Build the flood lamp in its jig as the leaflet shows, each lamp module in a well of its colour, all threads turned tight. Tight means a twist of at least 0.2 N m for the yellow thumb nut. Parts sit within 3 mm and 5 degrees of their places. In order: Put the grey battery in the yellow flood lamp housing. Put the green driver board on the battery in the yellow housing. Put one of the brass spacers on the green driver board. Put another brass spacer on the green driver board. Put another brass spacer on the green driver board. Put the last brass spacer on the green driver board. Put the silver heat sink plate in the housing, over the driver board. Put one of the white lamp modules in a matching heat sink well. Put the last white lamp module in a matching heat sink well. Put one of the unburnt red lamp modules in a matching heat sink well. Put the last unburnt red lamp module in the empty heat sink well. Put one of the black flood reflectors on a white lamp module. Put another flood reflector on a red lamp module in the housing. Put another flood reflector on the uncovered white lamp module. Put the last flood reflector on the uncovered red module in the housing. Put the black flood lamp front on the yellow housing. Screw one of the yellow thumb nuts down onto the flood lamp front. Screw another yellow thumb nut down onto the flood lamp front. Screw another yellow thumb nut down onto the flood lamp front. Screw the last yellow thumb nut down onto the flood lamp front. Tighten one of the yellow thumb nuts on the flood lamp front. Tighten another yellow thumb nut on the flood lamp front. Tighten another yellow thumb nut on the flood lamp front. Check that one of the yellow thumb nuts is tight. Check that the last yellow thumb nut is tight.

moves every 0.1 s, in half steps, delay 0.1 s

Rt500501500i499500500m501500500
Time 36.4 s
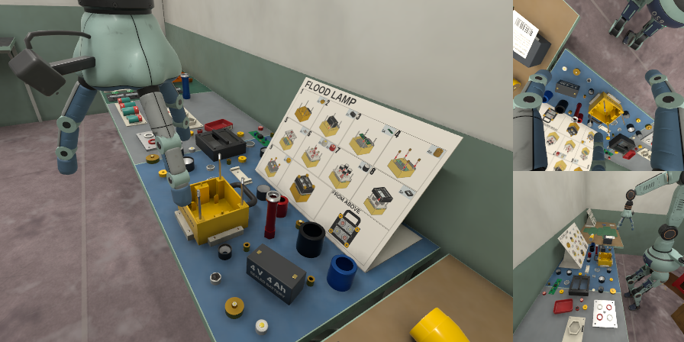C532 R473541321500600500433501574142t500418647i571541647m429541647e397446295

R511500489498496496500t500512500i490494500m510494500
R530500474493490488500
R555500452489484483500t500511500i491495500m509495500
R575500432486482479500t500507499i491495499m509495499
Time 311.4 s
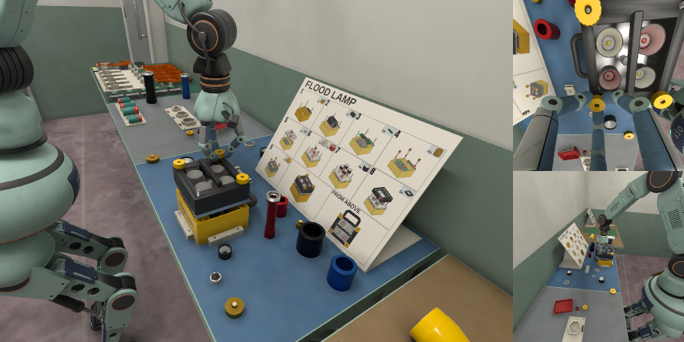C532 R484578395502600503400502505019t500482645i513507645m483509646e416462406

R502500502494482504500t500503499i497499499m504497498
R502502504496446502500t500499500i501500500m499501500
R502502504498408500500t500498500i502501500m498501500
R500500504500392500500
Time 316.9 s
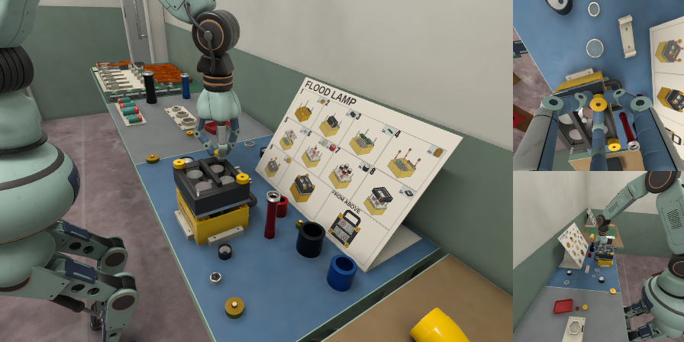C532 R485579395500600500593500464020t500482645i515508646m484509646e417462407

R500500500498610500500
R500498500498608500500
R500498500500610500500
R500498498500610500500
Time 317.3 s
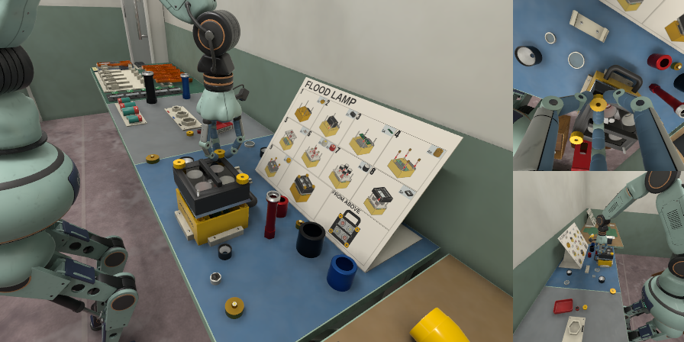C532 R485579395500600500537500407020t500482645i515508646m484509646e417463407

R500498500500608500500
R500498500500610500500
R500498500500610500500
R500498500500610500500
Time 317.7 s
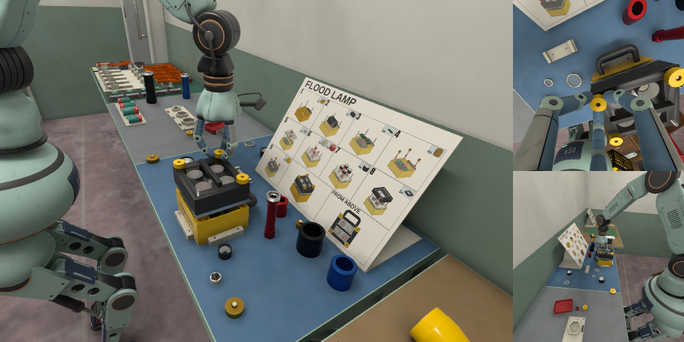C532 R485579395500600500457500410020t500482645i515508646m484509646e417462407

R500498500500608502500i488493493m508494496
R500498500500610502500
R500498500500602500500
R500498502500562500500
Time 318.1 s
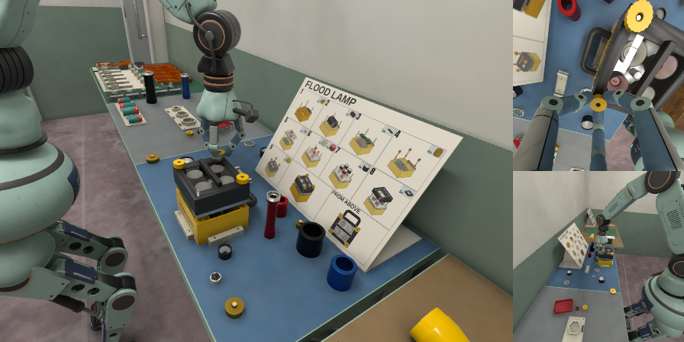C532 R485579395500600500404500472020t500482645i515508646m484509646e417463407

R500498502500524500500
hold
hold
R500498500500492500500t501506498i491494495m507496497
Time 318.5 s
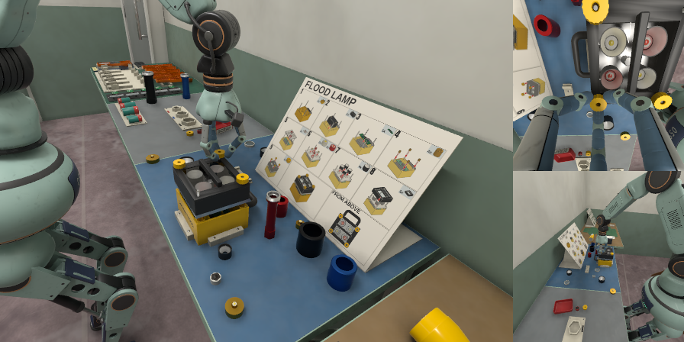C532 R485579395500600500400500500020t500482645i515508646m484509646e417462407

R500498500500480500500t500502499i497498498m502499499
R500498502500446500500t500499500i501501500m499501500
R500498502500410500500t500497500i503501500m498502500
R500498500500392500500
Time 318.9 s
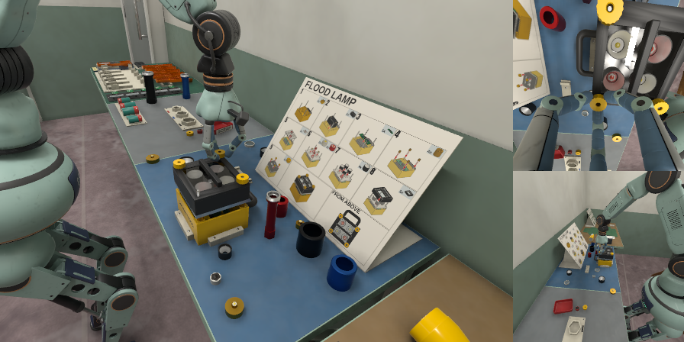C532 R485579395500600500402500480022t500481646i516509646m483509646e417463407

R500500500500390500500
R500500500500392498500i501501500
R500500500502390498500t500499500i502501500m499501500
R498500500500390500500
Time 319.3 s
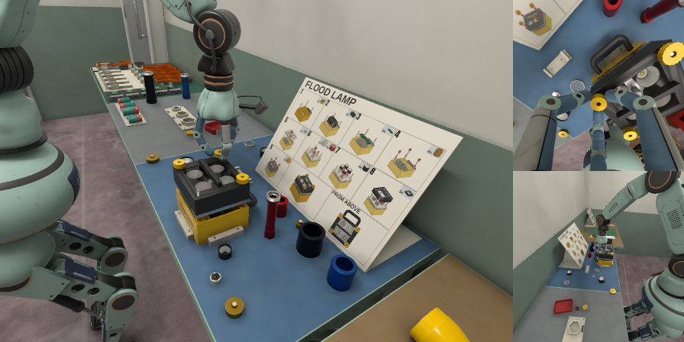C532 R485578395500600500448500415026t500479646i518510646m481510646e417462407

R500502500500390500500t500499501i501501501
R500500500500390500500t500499501i501501501
R500500498500390500500
R500500500500388500500t500499500
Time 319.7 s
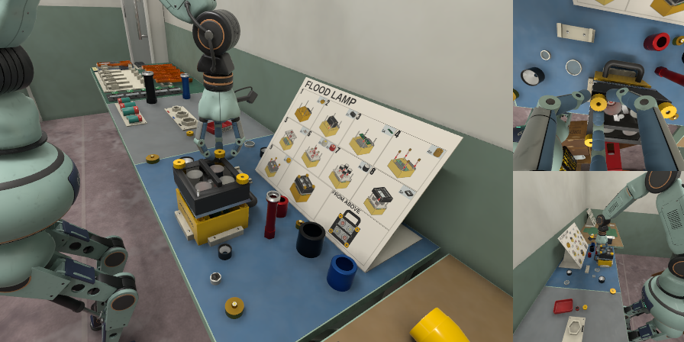C532 R485578395500600500528500404029t500478646i520511647m481511646e417462407

R500500500500388500500
R500500500500390500500
R500500500502390500500
R500500500502390500500
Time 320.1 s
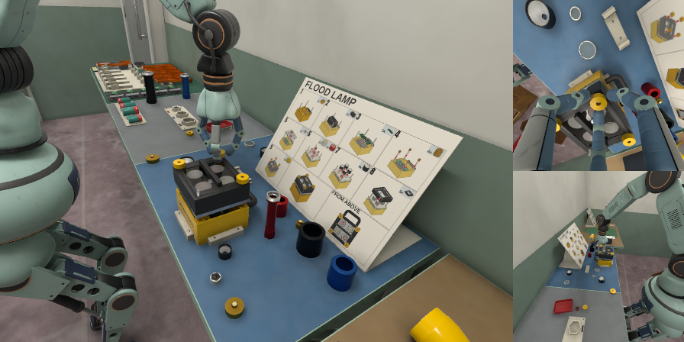C532 R485578395500600500590500457030t500477647i520511647m481511646e417462407

R500500500500390500500
R500500500500390500500
R500500500500388500500
R500500500500390500500
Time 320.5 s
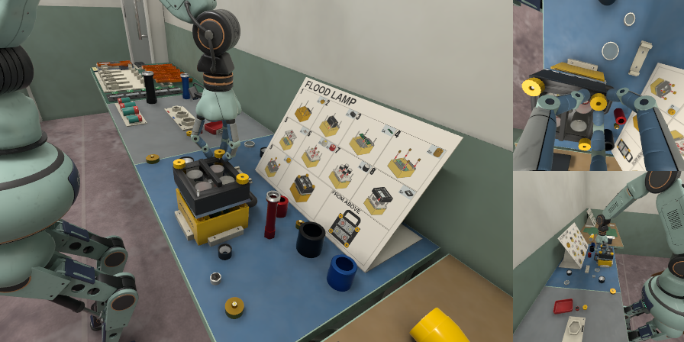C532 R485578395500600500593500538030t500477647i520511647m481511646e417462407

R500500500500392498500
R500500500500390498500
R500500500500388500500
R500500500500388500500
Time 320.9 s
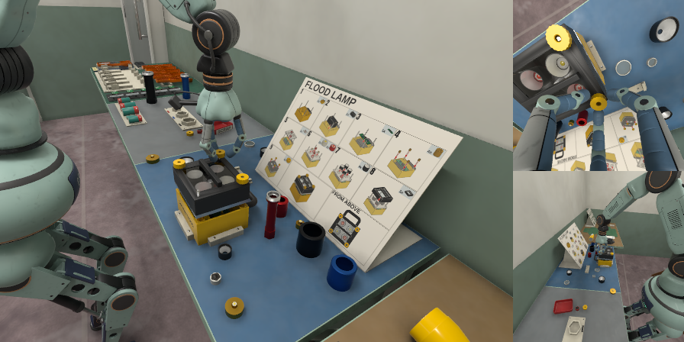C532 R485578395500600500534500594030t500477647i520511647m481511646e417462407

R500500500500390500500
R500500500500390500500
R500500500500392500500
R500500500500392500500
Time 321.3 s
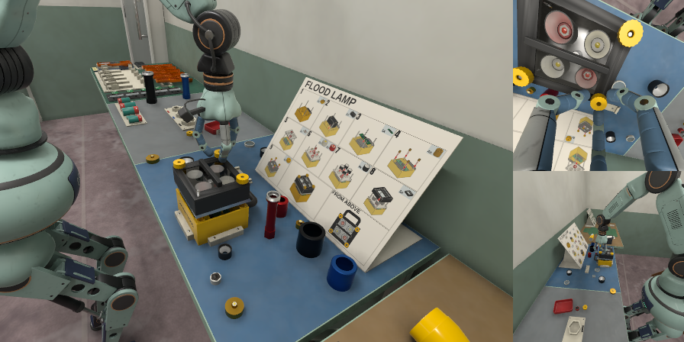C532 R485578395500600500453500588030t500477647i520511647m481511646e417462407

R500500500500398498500
R500500500500434498500
R500500500500476500500
hold
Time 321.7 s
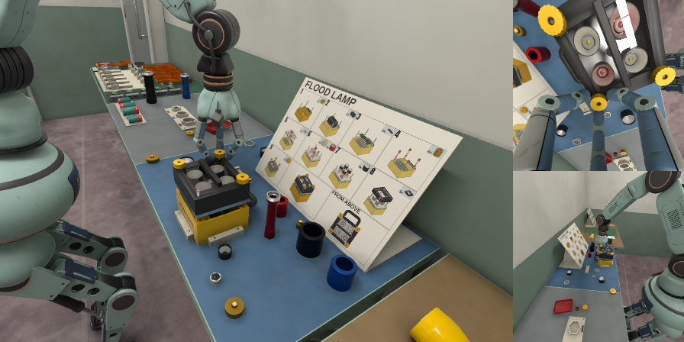C532 R485578395500600500408500538030t500477647i520511647m481511646e417462407

hold
hold
R500500500500506500500t500505500i495497500m503498501
R500500500500520500500
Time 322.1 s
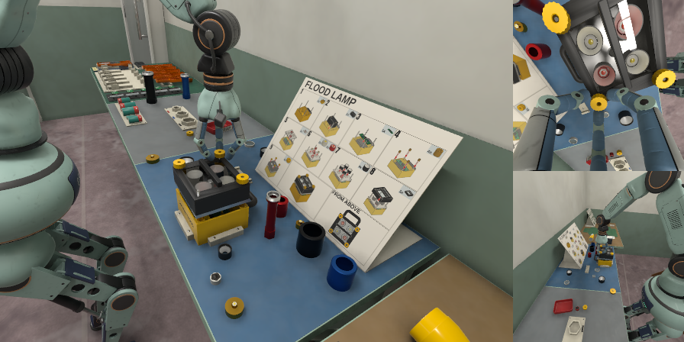C532 R485578395500600500407500537030t500477647i520511647m481511646e417462407

R500500500500556500500t500505500m504498500
R500500500500590500500t500501500i498499499m502499499
R500500500500606500500t500503498i493498497m505497497
R500500502500610500500t500506497i488495494m509494495
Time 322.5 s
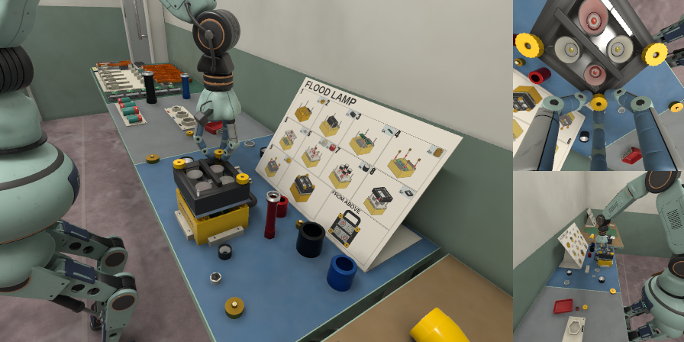C532 R485578395500600500436500577023t500481647i517509647m483510647e417462407

R500500502500610500500t500509496i486494493m511492494
R500500500500610500500
R502498500500610500500i488495494
R502498500500610502500
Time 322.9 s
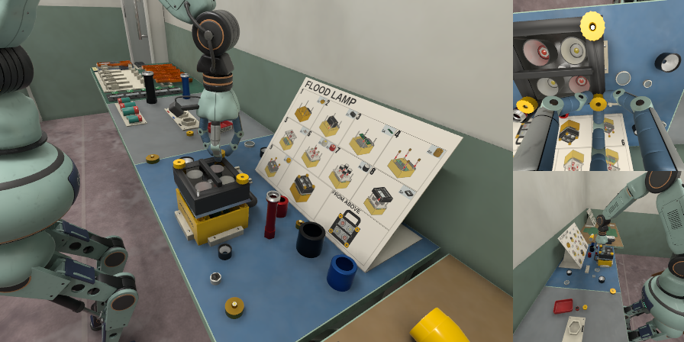C532 R485579395500600500514500599020t500482646i516508646m485509646e417462407

R500500500500612502500t500508496m509494495
R500500500500612500500
R500498500500610500500
R500498500500608500500
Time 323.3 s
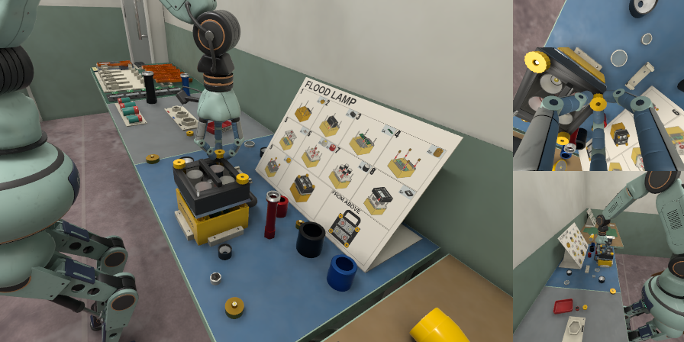C532 R485579395500600500583500556020t500482646i516508646m485509646e417463407

R500498500500612500500
R500498500500610500500
R500498500500610500500
R500498500500612500500
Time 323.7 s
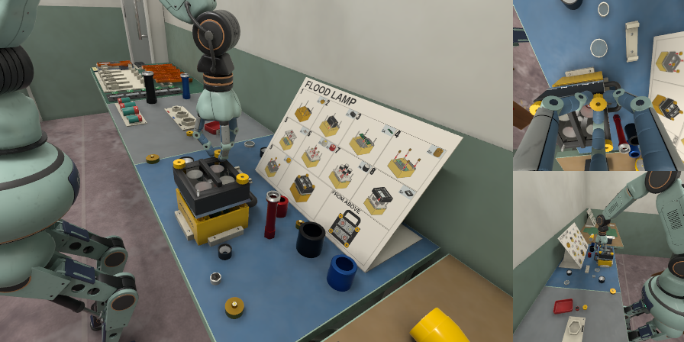C532 R485579395500600500597500476020t500482646i515508646m484509646e417462407

R500498500500610500500
R500498500500610500500
R500498500500610500500
R500498500500612502500
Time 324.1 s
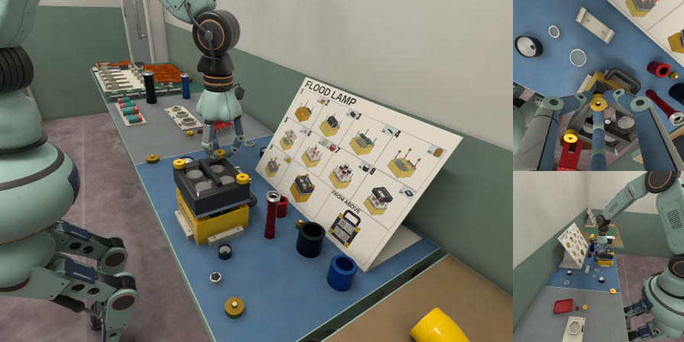C532 R485579395500600500547500412020t500482646i515508646m484509646e417462407

R500498500500610502500
R500498500500608500500i488495494m509492495
R500498500500608500500
R500498500500612500500
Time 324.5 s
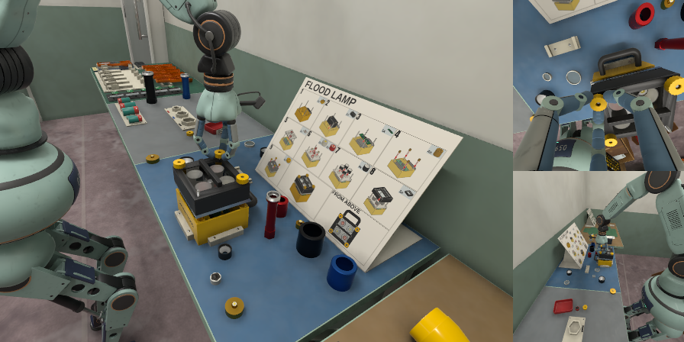C532 R485579395500600500467500406020t500482646i515508646m484509646e417463407

R500498500498610500500
R500498502498610500500
R500498502500610500500
R500498500500602500500
